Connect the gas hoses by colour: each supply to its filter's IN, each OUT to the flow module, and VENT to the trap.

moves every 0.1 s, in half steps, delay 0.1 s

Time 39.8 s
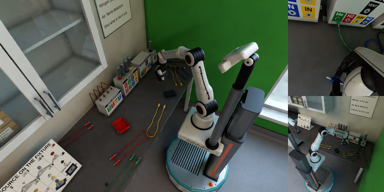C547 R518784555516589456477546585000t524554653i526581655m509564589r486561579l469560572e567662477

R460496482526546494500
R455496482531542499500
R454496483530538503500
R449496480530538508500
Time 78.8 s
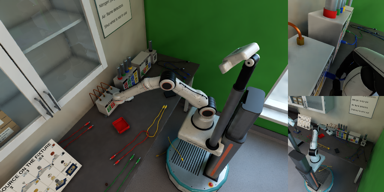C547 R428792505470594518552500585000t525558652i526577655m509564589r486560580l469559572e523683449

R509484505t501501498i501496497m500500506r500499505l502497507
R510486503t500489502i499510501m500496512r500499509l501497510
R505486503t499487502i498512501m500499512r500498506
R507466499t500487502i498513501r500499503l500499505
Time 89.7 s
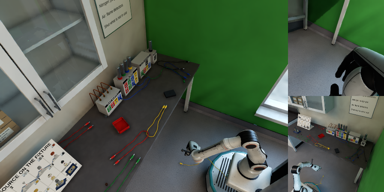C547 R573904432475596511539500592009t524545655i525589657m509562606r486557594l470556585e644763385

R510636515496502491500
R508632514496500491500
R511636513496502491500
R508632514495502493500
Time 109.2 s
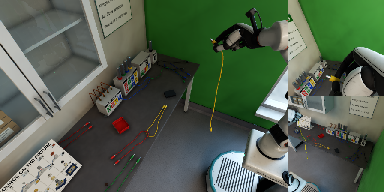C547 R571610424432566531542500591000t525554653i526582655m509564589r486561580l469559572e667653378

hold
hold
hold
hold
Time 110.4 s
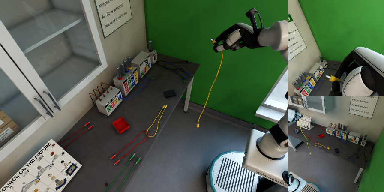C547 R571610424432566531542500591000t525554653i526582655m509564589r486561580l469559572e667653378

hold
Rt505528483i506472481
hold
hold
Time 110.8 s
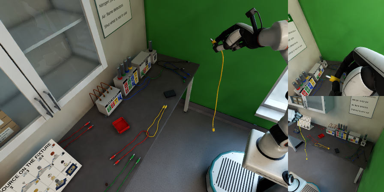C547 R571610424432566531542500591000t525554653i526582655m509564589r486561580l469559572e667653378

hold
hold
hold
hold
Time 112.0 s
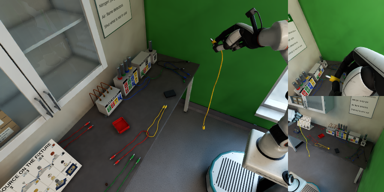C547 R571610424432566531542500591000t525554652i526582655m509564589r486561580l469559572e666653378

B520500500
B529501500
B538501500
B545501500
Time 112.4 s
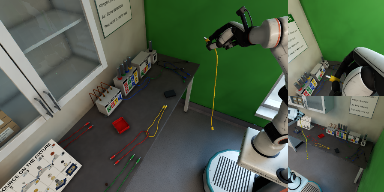C547 R563609429432566531542500591000t525554652i526582655m509564589r486561580l469559572e660653382

B551500500
B557501499
B562501499
B566501500
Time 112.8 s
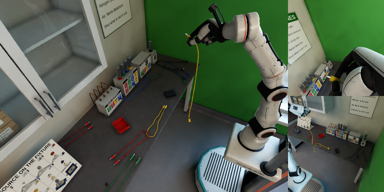C547 R540609442432566532542500591000t525554652i526582655m509564589r486561580l469559572e635653396

B568501500
B569501500
B569501500
B567501500
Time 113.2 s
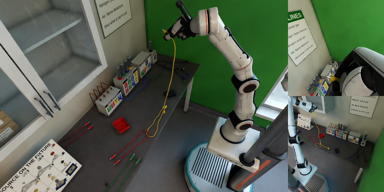C547 R516610456432566531542500591000t525554652i526582655m509564589r486561580l469559572e615653408

B565501499
B561501499
B556501500
B551501500
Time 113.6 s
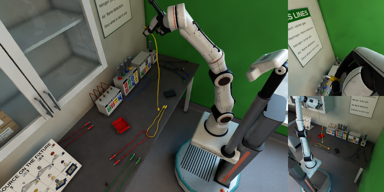C547 R492610470432566532542500591000t525554652i526582655m509564589r486561580l469559572e590653422

B544501500
B537501500
B528500500
B519500500
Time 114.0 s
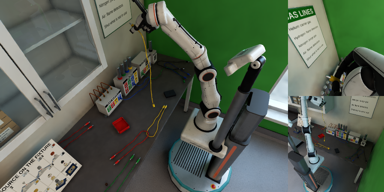C547 R474610480432567532542500591000t525554652i526582655m509564589r486561580l469559572e570653433

B511500500
hold
hold
hold
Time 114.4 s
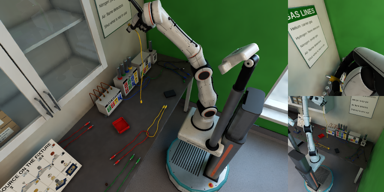C547 R472610481432566532542500591000t525554652i526582655m509564589r486561580l469559572e568653434

hold
hold
R503526502499500497500
R505556503497500494500
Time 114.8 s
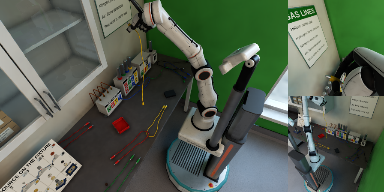C547 R472610481432566532542500591000t525554652i526582655m509564589r486561580l469559572e568653434

R508582507495500493500
R508600509494502490500
R510606515495502488500
R512606519495502488500
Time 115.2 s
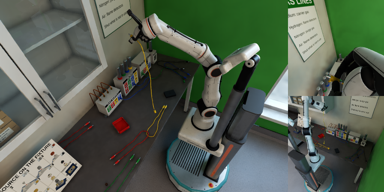C547 R473630482437572530543500590000t525554652i526582655m509564589r486561580l469559572e583650436

R516604521494504487500
R518604524492504486500
R520604530492506486500
R521600535494508487500
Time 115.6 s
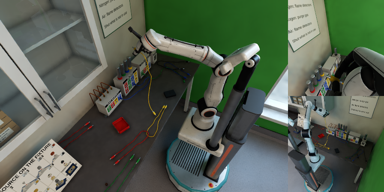C547 R476654487444578528545500590000t525554652i526582655m509564589r486561580l469559572e594650437

R524598539494508487500
R526596543494508487500
R529594546494508487500
R531590550494510487500
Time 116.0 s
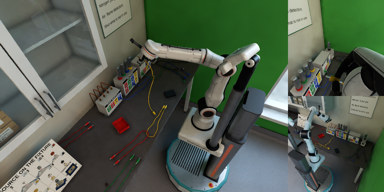C547 R482677496453584527549500587000t525554652i526582655m509564589r486561580l469559572e599650436

R532588553494510487500
R532586553494510487500
R532586553493512489500t506528483
R533588555493512489500
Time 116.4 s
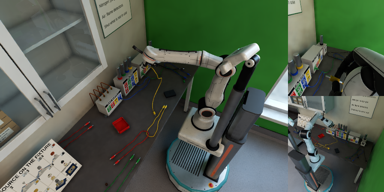C547 R490700508463590525557501582000t525554653i526582655m509564589r486561580l469559572e598650435

R535586556493512489500
R534586558494512490500
R534582558494512490500
R535584559494514490500
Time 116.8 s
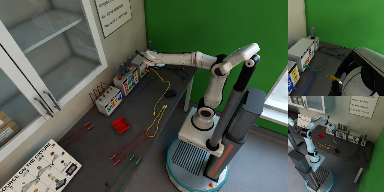C547 R497719521472593522563501577000t526553653i526581654m509564589r486561580l469559572e592650437

R536584562494514490500
R535584564494514490500
R535582564495514493500
R535582564495514493500
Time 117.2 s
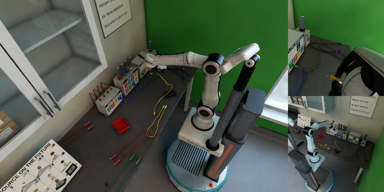C547 R505739535480596519571501570000t526553653i526581654m509564589r486561580l469559572e582650443

R535580564495514493500
R534582565495514493500
R532584564494514494500
R531582563494514494500
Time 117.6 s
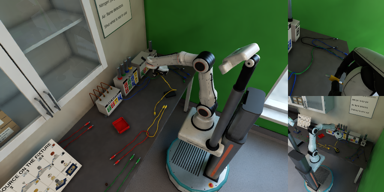C547 R512755547486598516577500564000t527553653i526581654m509564589r486561580l469559572e574653451

R531584563494514494500
R524586562496512495500
R519590559496510495500
R513592554496508495500
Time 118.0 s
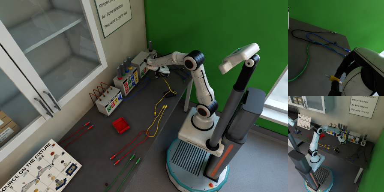C547 R518774560491599511583501556000t527553653i526581654m509564589r486561580l469559572e564659465

R507596545498506496500
R504598534501504498500
R502582522503502499500
R501558510
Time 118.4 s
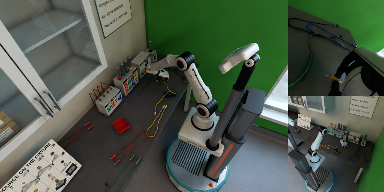C547 R520798569495599509586500551000t527553653i526581654m509564589r486561580l469559572e553672481

R498530503
hold
hold
R501496498500500500500
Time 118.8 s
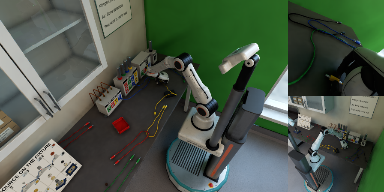C547 R520802570494599510586500552000t527553653i526581654m509564589r486561580l469559572e551674482

hold
hold
hold
hold
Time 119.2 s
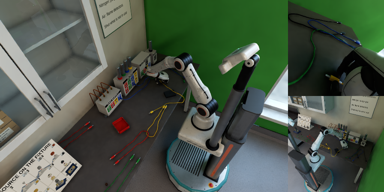C547 R520802570495599509586500552000t527553653i526581654m509564589r486561580l469559572e551674482

hold
R504498498
Rt503528484
hold
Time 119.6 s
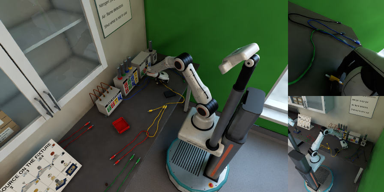C547 R520802570495599509586500552000t526553653i526581654m509564589r486561580l469559572e551674482

hold
Rt502515493i503485492
Rt501500500i500499500
Rt501499500i499500500
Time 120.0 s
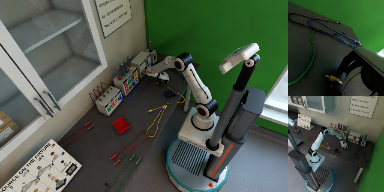C547 R520802570495599509586500552000t526552653i527582655m509564589r486561580l469559572e551674482

Rt500499499i499501499
Rt500499499i500501499
Rt500498499i500502499
Rt500497500i500503500
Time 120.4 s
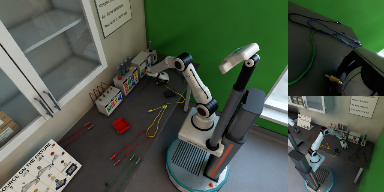C547 R520802570495599509586500552003t526550653i526584655m509564589r486561580l469559572e551674482

hold
Rt499497501i499502501m500499506r500497504l501498503
Ri499501501m500499508r500498504l501496505
Rt499498501i499501501m500499508r500497509l500499506
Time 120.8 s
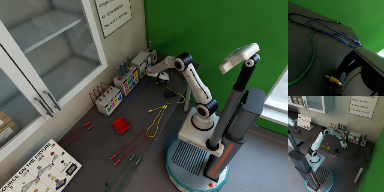C547 R520802570495599509586500552006t526547653i526587655m509563592r486559582l469558574e551674482

Rt499499501i500501501m499500508r500499507l500499504
R502488497503498502500t499499501i500501501m500500503
R503472490507498504500m500500503r500500503l501500502
R506460481515494511500m500500503r500500503l501500502
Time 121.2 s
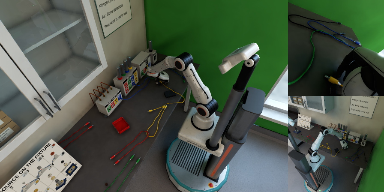C547 R520800569494599511585500552009t525545655i525588656m509562601r486558590l469556579e552673481

R510462471525490517500r500500503l501500502
R510472466527490518500m500500503l500500502
R507486472522492515500m500500502r500499502l500500502
R504494484513494510500m500500502l500500502
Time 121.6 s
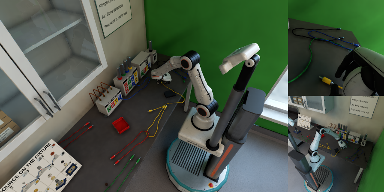C547 R521793564481595527582500558009t525545655i525588657m509562604r486558593l469556582e559663471

R504498493l501500502
Rl501499502
R500498500
hold
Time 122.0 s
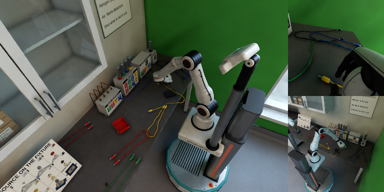C547 R521793563478593530580500559009t525545655i525588657m509562605r486557594l470556584e561661469

R500502509
R497508526
R495516534500498500500
R495526529
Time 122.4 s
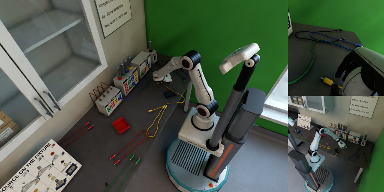C547 R520794567478593529580500559009t525545655i525588657m509562605r486557594l470555585e560663471

R496534519
R500534509502498501500
R502524501
R502510497
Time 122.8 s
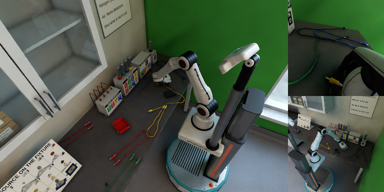C547 R520802571477593529579500561008t525545654i525588656m509562605r486557594l470555585e557667477

hold
hold
Rt500502500i500497500
Rt499504500i500495500
hold
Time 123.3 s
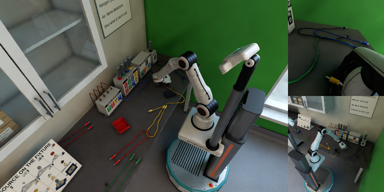C547 R519802571477593530579500561006t525547654i525586656m509562605r486557594l470555585e556667476

Rt499503500i500495500
Rt500503500i501495500
hold
Rt500504498i501495497m500500499r500500499l500500499
